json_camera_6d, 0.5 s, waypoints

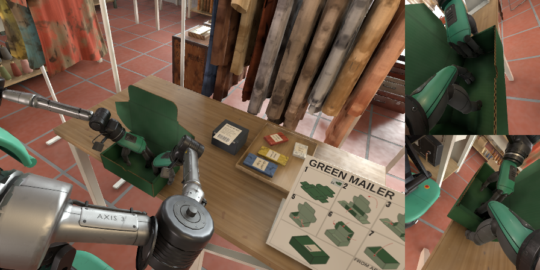R -135 160 845, -2 77 63, -86 -33 38, 16, tips 15 27 124, 21 58 126, 4 57 126, -12 59 122, -28 59 109. L -246 108 903, -7 74 66, -100 -5 -6, 53, tips 15 -13 124, 23 -82 125, 6 -81 125, -9 -41 65, -22 -39 58. Base. Camera 714, 7 -75 -66
{"right": {"position": [-0.135, 0.160, 0.845], "rotation": [-0.508, 0.541, -0.671, -0.861, -0.333, 0.383], "gripper": 0.016, "thumb": [0.015, 0.027, 0.124], "index": [0.021, 0.058, 0.126], "middle": [0.004, 0.057, 0.126], "ring": [-0.012, 0.059, 0.122], "little": [-0.028, 0.059, 0.109]}, "left": {"position": [-0.246, 0.108, 0.903], "rotation": [0.010, 0.666, -0.746, -0.997, -0.047, -0.056], "gripper": 0.053, "thumb": [0.015, -0.013, 0.124], "index": [0.023, -0.082, 0.125], "middle": [0.006, -0.081, 0.125], "ring": [-0.009, -0.041, 0.065], "little": [-0.022, -0.039, 0.058]}, "base": [0.000, 0.000, 0.000]}

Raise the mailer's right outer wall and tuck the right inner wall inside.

{"right": {"position": [-0.132, 0.159, 0.843], "rotation": [-0.504, 0.540, -0.674, -0.851, -0.444, 0.280], "gripper": 0.000, "thumb": [0.019, 0.062, 0.110], "index": [0.020, 0.039, 0.117], "middle": [0.005, 0.049, 0.121], "ring": [-0.012, 0.049, 0.120], "little": [-0.027, 0.053, 0.108]}, "left": {"position": [-0.252, 0.118, 0.912], "rotation": [0.012, 0.664, -0.748, -0.997, -0.049, -0.059], "gripper": 0.055, "thumb": [0.015, -0.012, 0.125], "index": [0.023, -0.082, 0.125], "middle": [0.006, -0.082, 0.125], "ring": [-0.010, -0.041, 0.064], "little": [-0.021, -0.039, 0.057]}, "base": [0.000, 0.000, 0.000]}
